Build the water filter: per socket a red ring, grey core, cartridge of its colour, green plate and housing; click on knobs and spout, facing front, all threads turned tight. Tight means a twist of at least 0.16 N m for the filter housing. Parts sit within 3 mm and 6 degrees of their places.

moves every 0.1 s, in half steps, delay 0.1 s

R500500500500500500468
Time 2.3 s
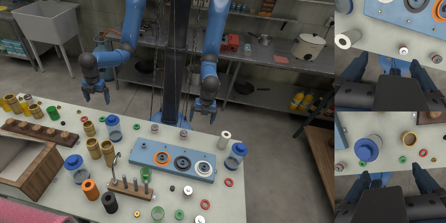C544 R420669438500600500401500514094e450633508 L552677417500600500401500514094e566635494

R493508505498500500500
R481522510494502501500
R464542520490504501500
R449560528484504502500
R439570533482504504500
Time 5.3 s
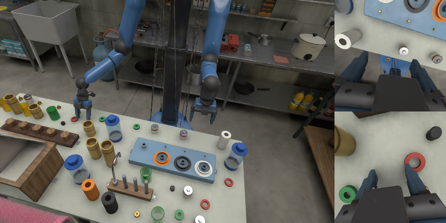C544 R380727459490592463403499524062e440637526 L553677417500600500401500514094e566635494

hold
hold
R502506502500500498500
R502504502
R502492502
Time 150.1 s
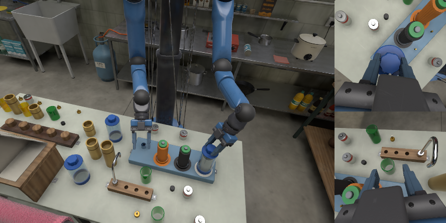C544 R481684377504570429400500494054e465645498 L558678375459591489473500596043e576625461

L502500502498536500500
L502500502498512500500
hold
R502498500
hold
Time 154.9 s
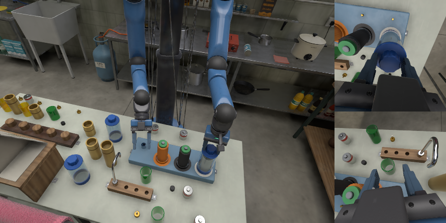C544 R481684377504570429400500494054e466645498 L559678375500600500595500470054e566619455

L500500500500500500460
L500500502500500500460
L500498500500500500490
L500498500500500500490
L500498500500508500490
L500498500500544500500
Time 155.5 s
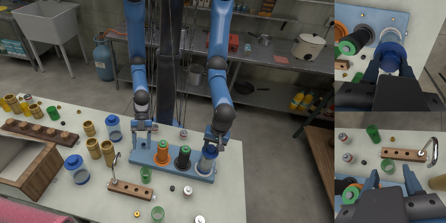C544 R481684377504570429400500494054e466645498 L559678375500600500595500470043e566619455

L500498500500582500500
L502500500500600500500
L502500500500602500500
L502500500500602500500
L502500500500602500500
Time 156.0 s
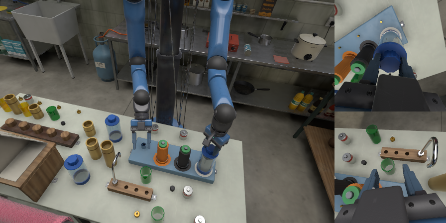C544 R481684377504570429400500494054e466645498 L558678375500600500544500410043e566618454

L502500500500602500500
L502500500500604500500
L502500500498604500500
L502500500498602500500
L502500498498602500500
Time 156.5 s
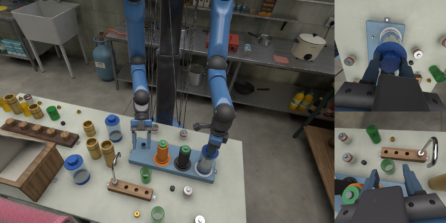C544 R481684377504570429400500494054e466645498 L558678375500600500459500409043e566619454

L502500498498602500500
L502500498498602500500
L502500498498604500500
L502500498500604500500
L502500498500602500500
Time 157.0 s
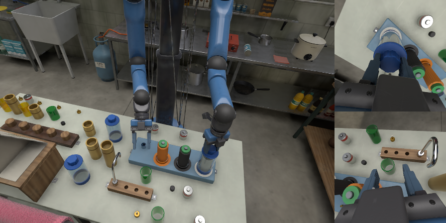C544 R481684377504570429400500494054e466645498 L559679375500600500402500482043e566619455

L500500498500602500500
L500500498500602500500
L500500498500602500500
R500500500 L500500498500604500500
L500500498500604500500
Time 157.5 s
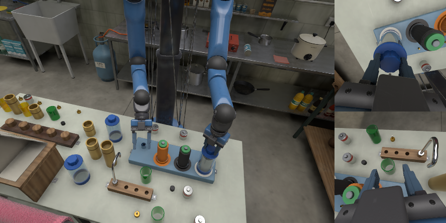C544 R481684377504570429400500494054e466645498 L559679375500600500430500571043e566619455

L500500498500602500500
L500500498500602500500
L500500498500602500500
L500500500500604500500
L500500500500604500500
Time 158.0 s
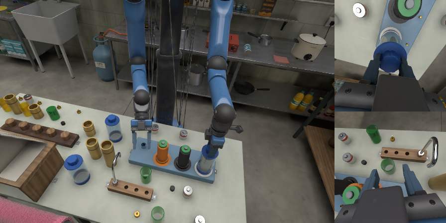C544 R481684377504570429400500494054e466645498 L559679375500600500529500596043e566619455

L500500500500602500500
L500500500500602500500
L500500500500602500500
L500500500500596500511
L500500500500560500500
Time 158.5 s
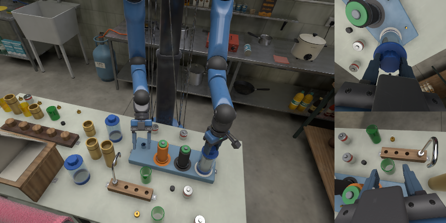C544 R481684377504570429400500494054e466645498 L559679375500600500592500539043e566619455

hold
L500498500500504500500
hold
hold
hold
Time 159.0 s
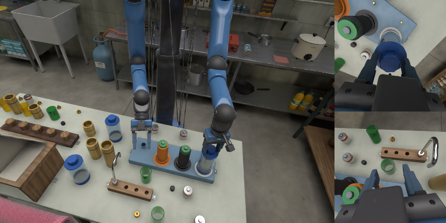C544 R481684377504570429400500494054e466645498 L559679375500600500599500513054e566619454

hold
hold
L500500502
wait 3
L500500502500456500500
L500500502500412500500
L500498500500398500500
L500498500500398500500
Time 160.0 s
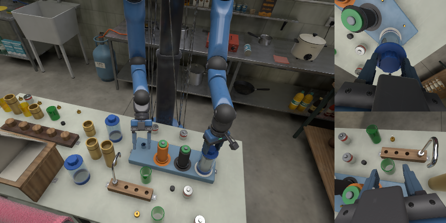C544 R481684377504570429400500494054e466645498 L559679375500600500585500552054e566619455

L500500500500398500500
L500500500500398500500
L500500500500396500500
L500498500500396500500
L500498502500398500500
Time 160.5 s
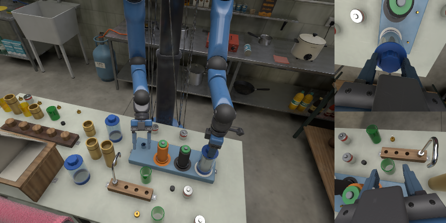C544 R481684377504570429400500494054e466645498 L559679375500600500515500599054e566619455

L500498500500398500500
L500500500500398502500
L500500500500398502500
L500500502500396500500
L500500500500396500500
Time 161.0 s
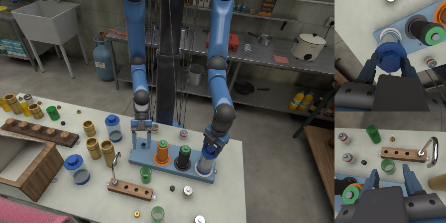C544 R481684377504570429400500494054e466645498 L559679375500600500427500568054e566619455

L500500500500398500500
L500498500500398500500
L500498502500398500500
L500500500500398502500
L500500500500398502500
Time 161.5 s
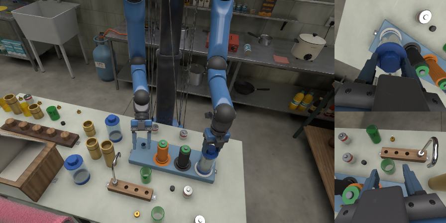C544 R481684377504570429400500494054e466645498 L559679375500600500403500477054e566619455

L500498500500396500500
L500498502500396500500
L500500502500398500500
L500500500500398500500
L500500500500398500500
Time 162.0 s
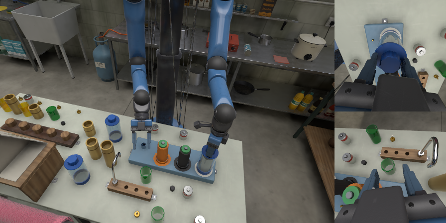C544 R481684377504570429400500494054e466645498 L559679375500600500464500407054e566619455

L500500500500398500500
L500500500500398500500
L500498500500396500500
L500498500500396500500
L500498500500398500500
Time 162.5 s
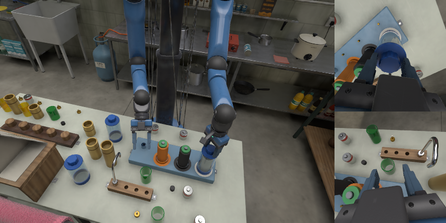C544 R481684377504570429400500494054e466645498 L559679375500600500557500418054e566619455

L500500500500404500500
L500500502500440500500
hold
hold
L500500500500500500460
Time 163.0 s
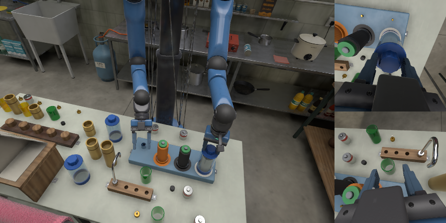C544 R481684377504570429400500494054e466645498 L559679375500600500595500470054e566619455

L500500500500500500460
L500498500500500500460
hold
L500500500500500500460
L502500500498500500490
L502500500498508500490
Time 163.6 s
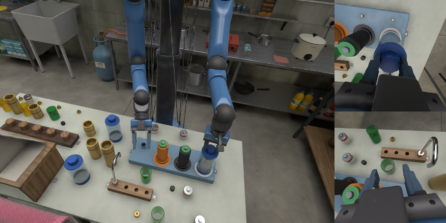C544 R481684377504570429400500494054e466645498 L559679375500600500595500470043e566619455

L500500500500544500490
L500500500500582500500
L500500500500598500500
L502500500500602500500
L502500500500602500500
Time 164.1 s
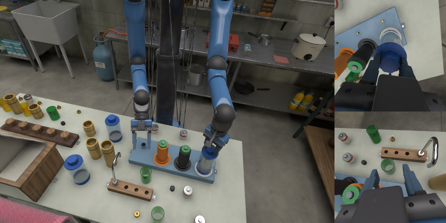C544 R481684377504570429400500494054e466645498 L559679375500600500561500421043e566619455

L500500500500602500500
L500500500500602500500
L500500500500604500500
L500500500500604500500
L500500500500602500500
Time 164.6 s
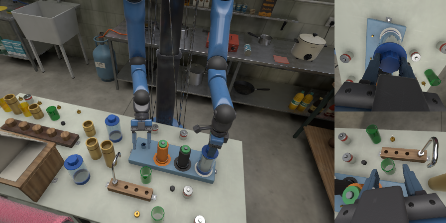C544 R481684377504570429400500494054e466645498 L559679375500600500468500405043e566619454

L500500500500602500500
L500500500500602500500
L500500502500604500500
L502500502500604500500
L502500502500602500500
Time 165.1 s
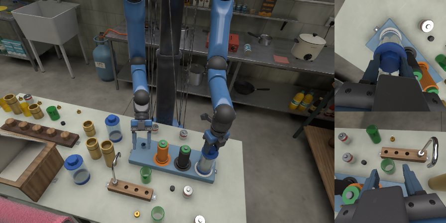C544 R481684377504570429400500494054e466645498 L559679375500600500404500473043e566619454

L500500502500602500500
L500500502500602500500
L502500502500602500500
L502500502500604500500
L502500502500604500500
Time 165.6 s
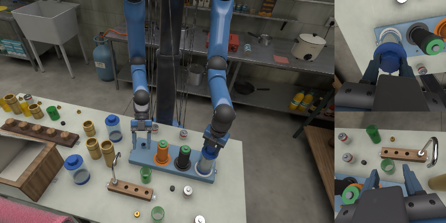C544 R481684377504570429400500494054e466645498 L559679375500600500423500564043e566619455

L502500500500602500500
L502500500500602500500
L502500500500602500500
L502500500500602500500
L502500500500602500500
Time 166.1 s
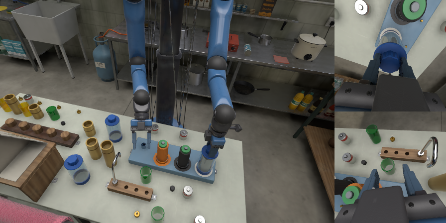C544 R481684377504570429400500494054e466645498 L559679375500600500510500600043e566619455

L502500500500604500500
L502500500500604500500
L502500500500602500500
L502500500500602500500
L502500500500596500511
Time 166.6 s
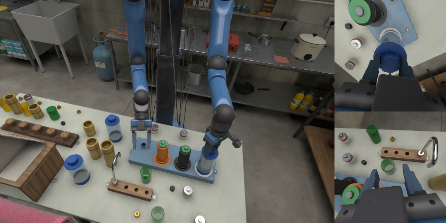C544 R481684377504570429400500494054e466645498 L559679375500600500588500548043e566619455

L502500500500560500500
hold
L502500500500502500500
hold
hold
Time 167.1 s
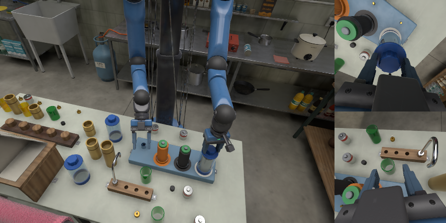C544 R481684377504570429400500494054e466645498 L559680375500600500599500513054e566619455

hold
hold
L498498500500458500500
L498498500500414500500
L500500500500398500500
L500500500500398500500
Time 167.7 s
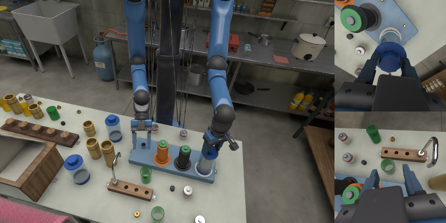C544 R481684377504570429400500494054e466645498 L559679375500600500590500544054e566619455

L500500502500398500500
L500498502500396500500
L500500500500396500500
L500500500500398500500
L500500500500398500500
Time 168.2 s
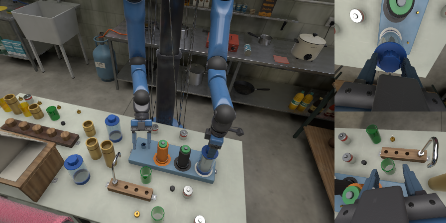C544 R481684377504570429400500494054e466645498 L559680375500600500514500599054e566619455

L500498500500398500500
L500498500500398500500
L500498500500398500500
L500500502500396500500
L500500502500396502500
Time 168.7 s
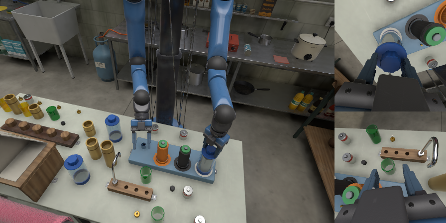C544 R481684377504570429400500494054e466645498 L559679375500600500420500560054e566619455

L500500500500398502500
L500500500500398500500
L500500500500398500500
L500498500500398500500
L500498500500396500500
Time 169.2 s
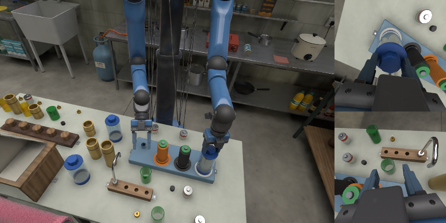C544 R481684377504570429400500494054e466645498 L559680375500600500403500477054e566619455

L500500502500396500500
L500500502500398500500
L500500500500398500500
L500498500500398500500
L500498500500398500500
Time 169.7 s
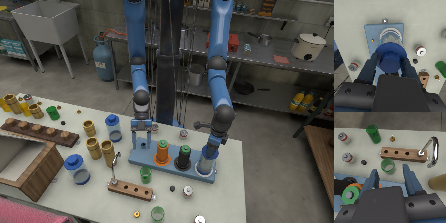C544 R481684377504570429400500494054e466645498 L559680375500600500473500404054e566619455

L500500500500396500500
L500500500500396500500
L500498500500398500500
L500498500498398500500
L500500502498396500500
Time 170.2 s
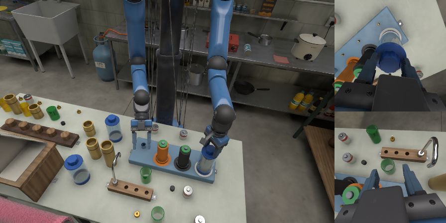C544 R481684377504570429400500494054e466645498 L559680375500600500557500418054e566618454

L500500502500404500500
L500500500500442500500
L500500500500480500500
hold
L500498500500500500460
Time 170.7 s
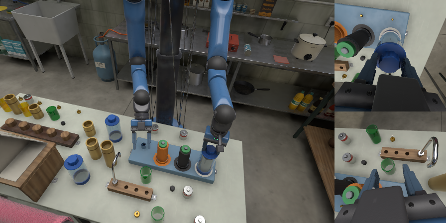C544 R481684377504570429400500494054e466645498 L559680375500600500595500470054e566619455

L500498500500500500460
L500498500500500500460
hold
L502500500500500500460
L502500500500500500490
L502500500500508500490
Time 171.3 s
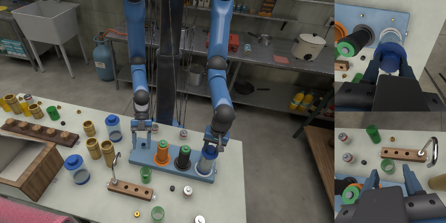C544 R481684377504570429400500494054e466645498 L559680375500600500595500470043e566619455

L502500500500544500490
L500500500500582500500
L500500500500600500500
L502500500500602500500
L502500500500602500500
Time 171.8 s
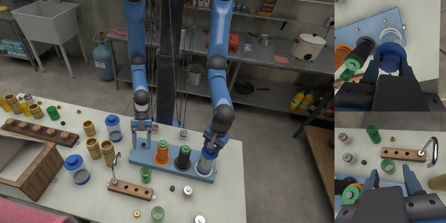C544 R481684377504570429400500494054e466645498 L559680375500600500568500427043e566619455

L502500500500602500500
L502500500500602500500
L502500500500602500500
L500500500500604500500
L500500500500604500500
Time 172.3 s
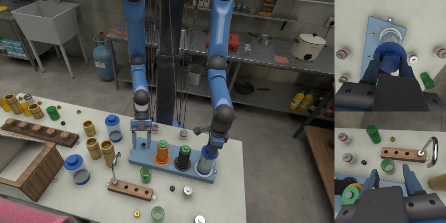C544 R481684377504570429400500494054e466645498 L559680375500600500478500402043e566619454

L500500500500602500500
L502500500500602500500
L502500500500604500500
L502500500500604500500
L502500500500602500500
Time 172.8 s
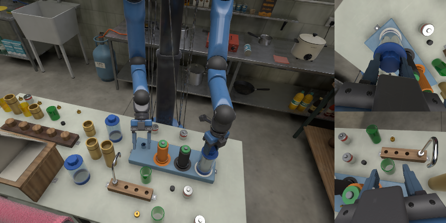C544 R481684377504570429400500494054e466645498 L559680375500600500407500464043e566619454

L502500500500602500500
L502500500500602500500
L502500500500602500500
L502500500500602500500
L502500500500602500500
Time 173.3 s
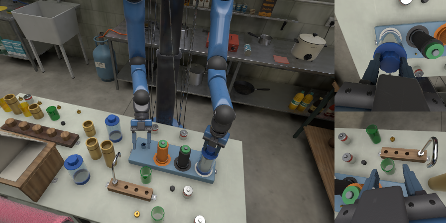C544 R481684377504570429400500494054e466645498 L559680375500600500417500556043e566619454

L502500500500604500500
L502500500500604500500
L502500500500602500500
L502500500500602500500
L502500500500604500500
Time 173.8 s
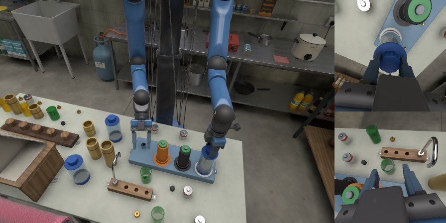C544 R481684377504570429400500494054e466645498 L559680375500600500500500600043e566619455

L502500500500604500500
L502500500500602500500
L502500500500602500500
L502500500500604500500
L502500500500598500500
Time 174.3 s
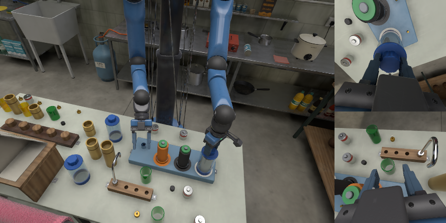C544 R481684377504570429400500494054e466645498 L559680375500600500582500557043e566619455

L500500502500566500490
L500500504500528500490
L500500504500512500490
hold
hold
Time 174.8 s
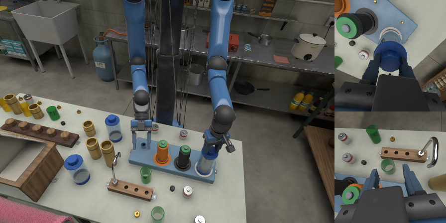C544 R481684377504570429400500494054e466645498 L559680374500600500599500517043e566619454

hold
hold
L500500504500508500513
hold
hold
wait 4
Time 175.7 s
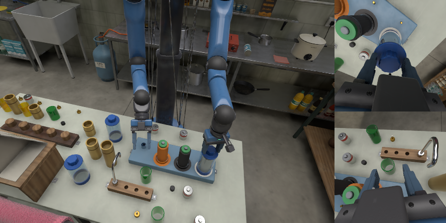C544 R481684377504570429400500494054e466645498 L559680375500600500599500514056e566619455

hold
hold
R482492500502504500508 L500478502
R458482499506508499500 L500458502500498500500
R433474496508514499500 L505456506500492500500
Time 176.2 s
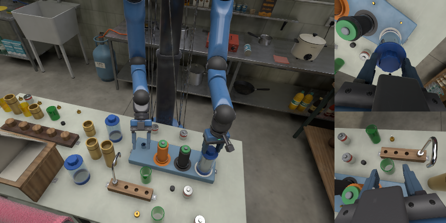C544 R478683377503571429400500496054e465645498 L559677375500600499599500513056e566619455

R415470494510518501500 L507464509502484500500
R403470493512520501500 L509478511502464502500
R398472488512520499500 L511490511502446502500
R397482484512518499500 L514500517502436500500
R397490480510516499500 L518502520502430500500
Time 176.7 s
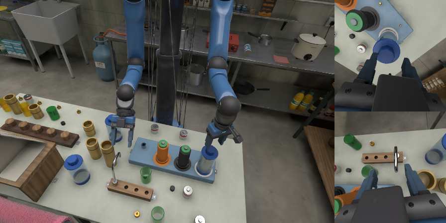C544 R456676375493577436401501511062e464644491 L561670377499600500592500539056e567620456

R397498476508516499500 L526504529502430502500
R396504474508516499500 L533506539502430502500
R398508474510516499500 L544506547500430502500
R400510473510514499500 L551508555500430502500
R404510475510514499500 L558510564500428502500
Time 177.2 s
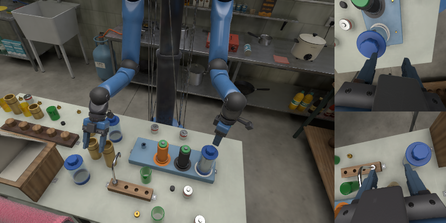C544 R425676367485583446404500527062e454638473 L570672388497600500543501590056e572630468

R411510478510514497500 L565510571500430502500
R432508484506510499500 L569510577500432502500
R454504489504506500500 L571510578502434502500
R477500497502504500500 L573510578502434502500
L573510578500432500500
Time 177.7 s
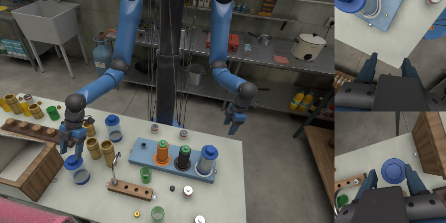C544 R407679362483586453406500535062e447633464 L586674406496600498485501599056e577638483

L571512578500432500500
L571512578500434502500
L571514578500434502500
L571518576500434502500
L569522573500432502500
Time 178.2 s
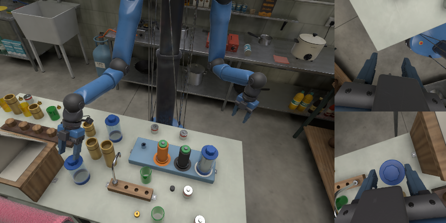C544 R406678362482586453407500536062e447633464 L608678429496600495424501565056e579644503

R500500500 L566526567500432500500
L559530562500432500500
L555530556500430500500
L551532555500430498500
L551536555500430498500
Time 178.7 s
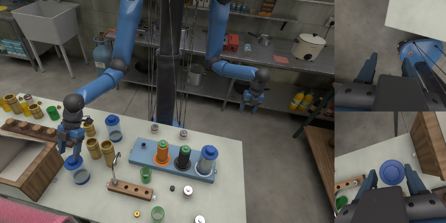C544 R406678362482586453407500536062e447633464 L625686447499600492400500504056e576645513

L548536551500434500500
L544534547500438500500
L534526536498452498500
L525520525500468498500
L512510513500484500500
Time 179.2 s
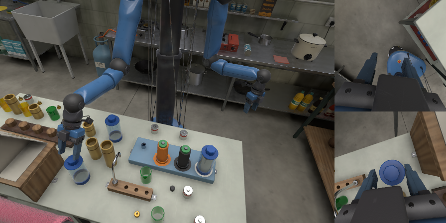C544 R406678362482586453407500536062e447633464 L636695459504600492413500452056e574645516

L502502504500494500500
hold
hold
hold
R500516500
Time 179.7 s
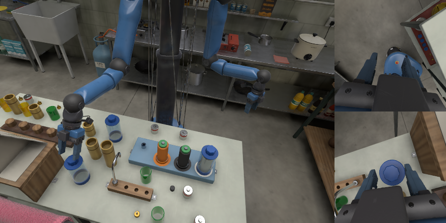C544 R406679362482586453407500536062e447633464 L637695460504600492415500447056e574645516

R500532500
R500540500
R500538500
R502532500
R502524500
